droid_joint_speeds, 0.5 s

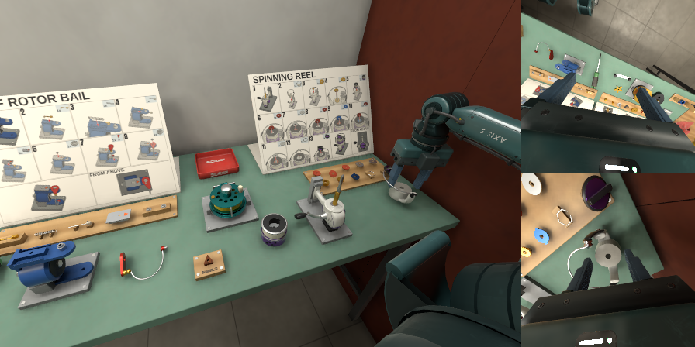R joints 121 100 -119 90 -95 92 25, 316 -603 50, 0 0 -100, -55 -84 0, 58. L joints -10 132 31 91 132 -103 21, 379 365 354, 0 0 -100, 0 100 0, 110. Torso joints 300. Base. Head -29 38. Camera 105 -42 441, 69 -38 -62, -48 -88 0

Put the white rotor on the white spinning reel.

[-0.06, -0.01, -0.06, -0.01, 0.01, -0.12, 0.00, 0.67, 0.00, 0.00, 0.00, 0.00, 0.00, 0.00, 0.00, 0.00, 0.000, 0.000, 0.000, 0.000, 0.00, 0.00]
